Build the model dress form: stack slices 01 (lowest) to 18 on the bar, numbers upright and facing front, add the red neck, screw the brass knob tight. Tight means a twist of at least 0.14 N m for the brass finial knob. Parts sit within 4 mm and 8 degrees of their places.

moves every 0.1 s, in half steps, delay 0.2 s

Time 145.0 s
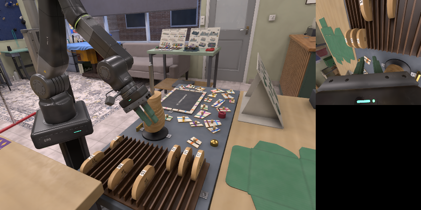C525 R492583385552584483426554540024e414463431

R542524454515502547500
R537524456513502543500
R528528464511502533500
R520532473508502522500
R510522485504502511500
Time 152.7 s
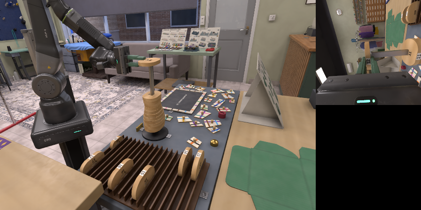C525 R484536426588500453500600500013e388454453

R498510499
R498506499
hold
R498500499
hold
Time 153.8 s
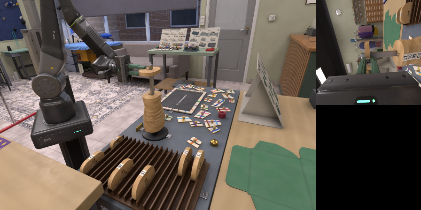C525 R484547426588500453500600500013e400456456

R498556499
R498532499
hold
hold
hold
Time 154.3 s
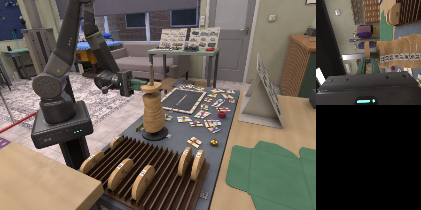C525 R484561426588500453500600500013e425468463

hold
R498500499500500500511
hold
hold
R498498499
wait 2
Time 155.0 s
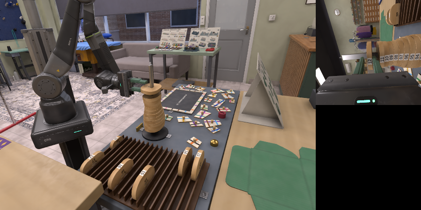C525 R484561426588500453500600500024e425468463

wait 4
R494500500
R489502504
R488502505
R488504505
R487504502
R489504504
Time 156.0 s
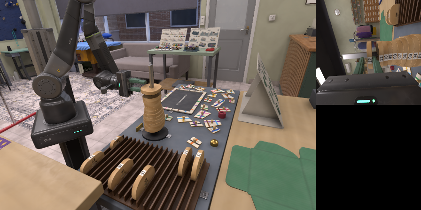C525 R483562427588500453500600500024e425468464

R489504504
R488504505
R484502507
R482496509502498501500
R488478505507492504500
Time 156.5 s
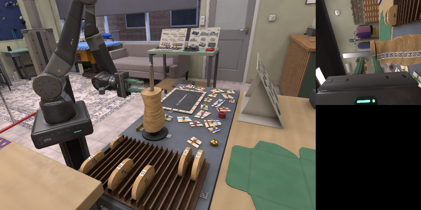C525 R480563428588500453500600500024e426470467

R500458503515484507500
R523450509522474511500
R547450522525468516500
R574448531526466522500
R593446532526466528500
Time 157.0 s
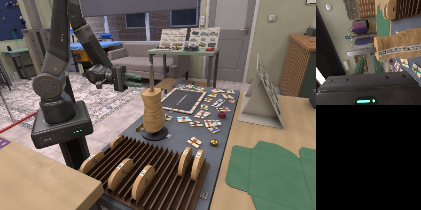C525 R482555431594511467493599512024e400456456

R606448524525470529500
R608452515523476532500
R600466503520482532500
R589478491518488531500
R582494478516494534500
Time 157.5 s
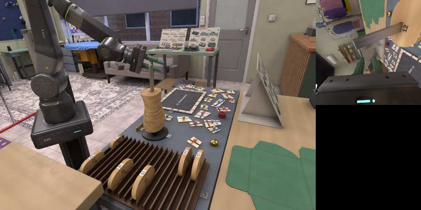C525 R507542437592539497463589527024e389454450

R582514456513498543500
R575538433511502549500
R555560413508506549500
R532570404505506546500
R511572397501506543500
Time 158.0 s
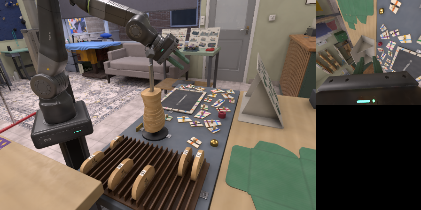C525 R529546426571570506433565536024e412461444

R500572395498506540500
R491570393496506539500
R487568392496506536500
R484564389496504533500
R482562391497504531500
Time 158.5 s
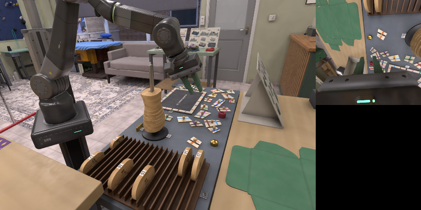C525 R532563401542591503416538540024e430471434

R481562392497506531500
R483564396498506530500
R484562408501506527500
R485558422500506521500
R490548444500506516500
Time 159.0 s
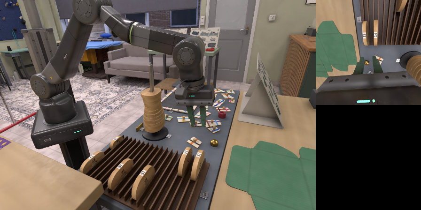C525 R527583369511599500411510544024e449495415

R492538467499504510500
R494520485
hold
R499496502500500500500
R499498502
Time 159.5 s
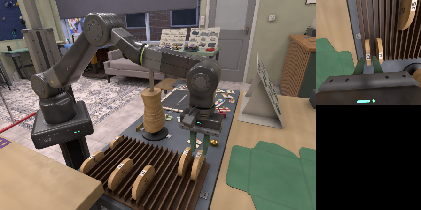C525 R526593358500600500412500547024e454505410

hold
hold
hold
R497496503
hold
hold
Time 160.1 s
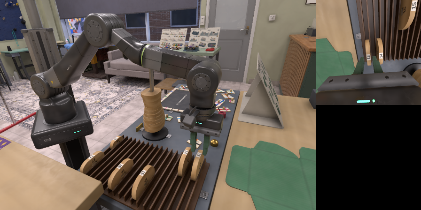C525 R526593358500600500412500547024e454505409

hold
R496514499
R496528499
R496532499
R497526500
R496514502
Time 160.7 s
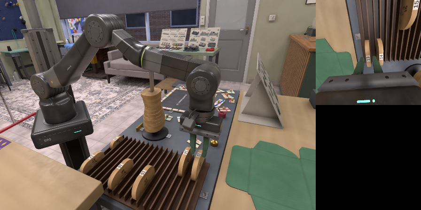C525 R525596358500600500412500547024e455506409

hold
R499498502
hold
hold
hold
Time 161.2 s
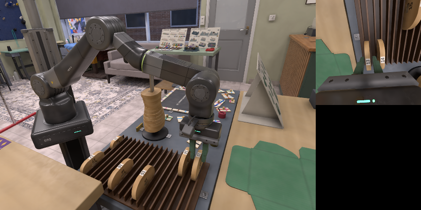C525 R525600358500600500412500547024e455507409

R497498500500500500476
hold
hold
hold
hold
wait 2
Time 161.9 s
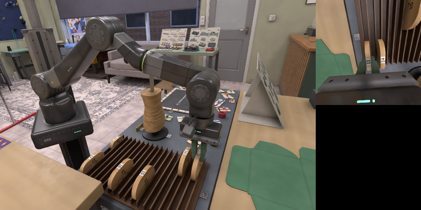C525 R525600358500600500412500547013e455507409

hold
R497466500
R497430500
R497400500
R496392505500500497500
R490392515496498483500
R481400529490494468500
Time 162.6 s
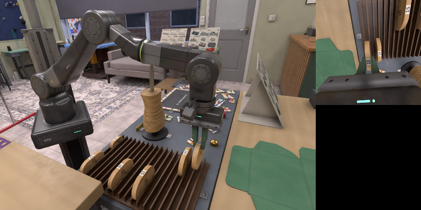C525 R525582358501600500412501547013e451500411

R469416542489492457500
R462438554489494451500
R455450559490494450500
R449452564490494450500
R444446566489496448500
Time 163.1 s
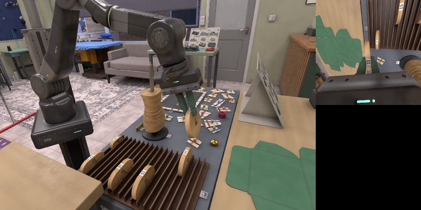C525 R519564368534594493415534541013e432476421

R443440567486498449500
R443430570483500452500
R446424573482502453500
R448422577481502455500
R451424579481502455500
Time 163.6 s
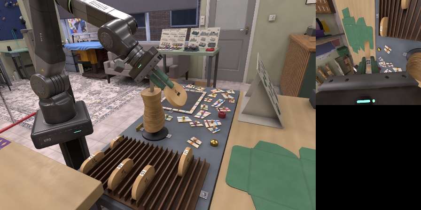C525 R503546388575563482443576531013e394455440

R452426585478502455500
R450432586478506455500
R448444589477512457500
R449460591477516459500
R460486584477518468500
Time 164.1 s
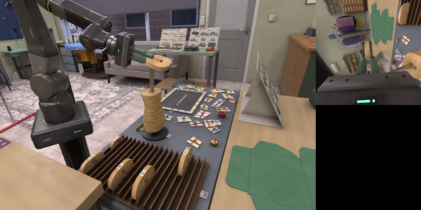C525 R491529408591527470477596517013e372452448

R472510573478520476500
R488530548485514487500
R499538526491506495500
R502528507
R502510501
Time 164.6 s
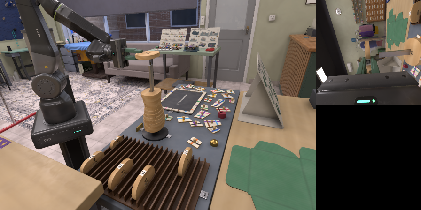C525 R482530426589501454500600501013e375452450

hold
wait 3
R501500498
R503502497
hold
hold
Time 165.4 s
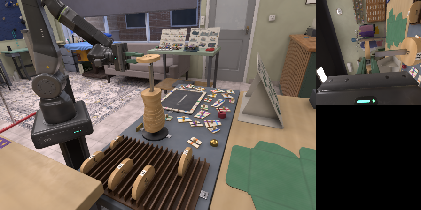C525 R483532426589500454500600500013e381453452

hold
R498502499
R498504499
R498508499
R498510499
R498510499
